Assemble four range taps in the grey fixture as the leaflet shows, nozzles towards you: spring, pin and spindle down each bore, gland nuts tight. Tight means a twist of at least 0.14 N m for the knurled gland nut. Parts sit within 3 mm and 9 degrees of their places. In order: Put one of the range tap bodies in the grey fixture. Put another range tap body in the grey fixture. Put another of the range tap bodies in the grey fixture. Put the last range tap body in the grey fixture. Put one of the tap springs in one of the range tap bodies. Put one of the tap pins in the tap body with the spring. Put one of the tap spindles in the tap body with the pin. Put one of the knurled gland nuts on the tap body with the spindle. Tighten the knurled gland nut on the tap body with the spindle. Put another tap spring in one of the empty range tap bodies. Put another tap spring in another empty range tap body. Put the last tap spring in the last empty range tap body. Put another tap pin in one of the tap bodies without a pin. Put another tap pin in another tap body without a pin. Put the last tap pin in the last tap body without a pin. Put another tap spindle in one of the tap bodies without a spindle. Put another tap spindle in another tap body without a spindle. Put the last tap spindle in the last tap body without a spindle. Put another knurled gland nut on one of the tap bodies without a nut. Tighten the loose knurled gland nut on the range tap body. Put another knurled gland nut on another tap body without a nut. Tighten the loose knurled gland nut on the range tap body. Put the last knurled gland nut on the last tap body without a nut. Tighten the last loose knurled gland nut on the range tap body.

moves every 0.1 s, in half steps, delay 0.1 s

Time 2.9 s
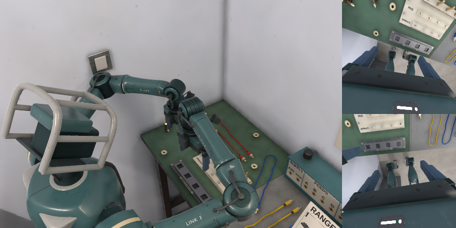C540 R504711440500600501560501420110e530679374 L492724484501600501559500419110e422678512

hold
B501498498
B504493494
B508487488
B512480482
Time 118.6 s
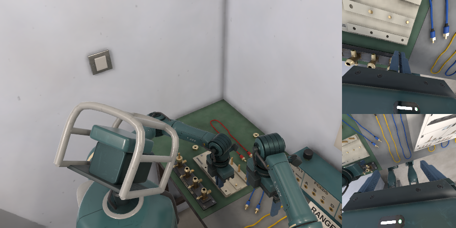C540 R552711397500600501540501408110e562680327 L525758448501600501548500412005e469717494

L433468480e469470522
L448490485
L469506491
L485510495
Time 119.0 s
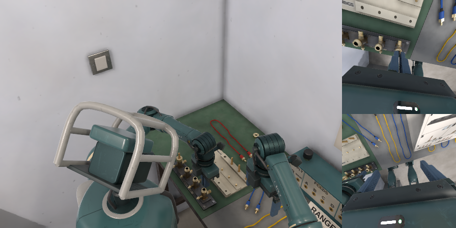C540 R552711397500600501540501408110e562680327 L513752445501600501548500412005e463712498

L496504498
hold
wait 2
L501504502
L501510502
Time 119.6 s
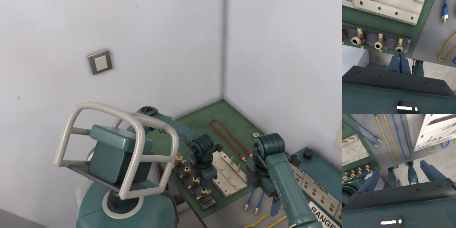C540 R552711397500600501540501408110e562680327 L512753444501600501548500412005e462712498

L500512500
L500512500
L500510500
L500510500
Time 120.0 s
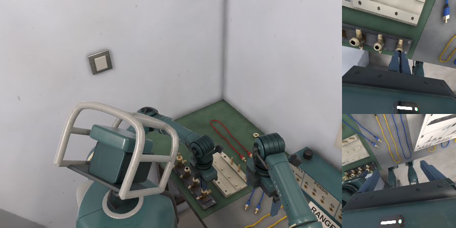C540 R552711397500600501540501408110e562680327 L512755444501600501548500412005e462713498

L500510500
L501510502
hold
hold
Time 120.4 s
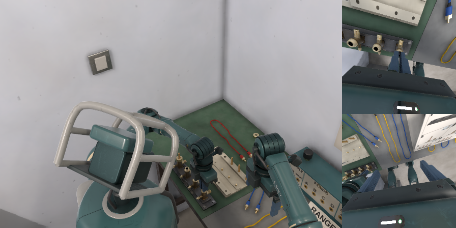C540 R552711397500600501540501408110e562680327 L512758444501600501548500412005e461714498

hold
L499500498500500500514
L499500498500500500509
hold
